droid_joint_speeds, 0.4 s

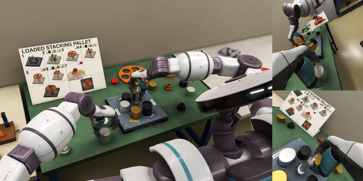R joints 126 34 -88 114 -123 76 -112, 737 34 85, 1 0 -100, 96 26 1, 40, tips 21 29 153, 34 88 154, 9 90 154. L joints 114 85 -76 131 104 -57 -23, 538 274 71, 0 0 -100, -41 91 -1, 61, tips 21 -17 153, 34 -99 154, 9 -99 154. Torso joints 280. Base. Camera -185 485 921, 70 -34 -63, -37 -92 8

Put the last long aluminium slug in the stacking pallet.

[-0.03, 0.00, -0.01, 0.00, -0.03, -0.01, 0.01, 0.79, 0.000, 0.000, 0.000, 0.000, 0.000, 0.000, 0.000, 0.000, 0.000, -0.04, 0.00, -0.02, 0.00, -0.04, 0.04, -0.01, 0.48, 0.000, 0.000, 0.000, 0.000, 0.000, 0.000, 0.000, 0.000, 0.000, 0.000, 0.000, 0.000, 0.000]
